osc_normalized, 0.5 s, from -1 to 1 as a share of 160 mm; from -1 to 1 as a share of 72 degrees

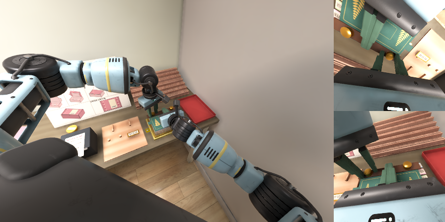R 580 198 75, 64 67 -36, 73 -69 2, 0. L 540 245 76, 0 0 -100, -91 41 0, 29. Base. Head 22 47. Camera 200 30 514, 63 25 -73, 37 -93 0

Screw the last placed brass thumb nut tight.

[0.002, 0.006, -0.064, -0.011, 0.011, 0.003, 1.00, 0.000, 0.002, 0.000, -0.006, -0.007, 0.815, 0.47, 0.000, 0.000, 0.000, 0.000, 0.000]
